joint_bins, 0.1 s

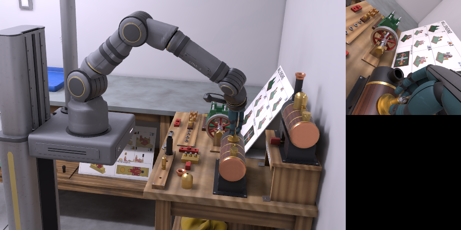R joints 18 37 13 85 34 56 -98, 542 32 157, 0 -1 -100, 33 94 -1, 16, tips 13 24 105, 20 54 105, 5 53 106. Torso joints 584. Base. Camera 505 -1173 636, -13 93 -34, 99 15 4

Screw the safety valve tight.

128 132 129 121 124 137 123 53 128 128 128 128 128 128 128 128 128 128 128 128 128
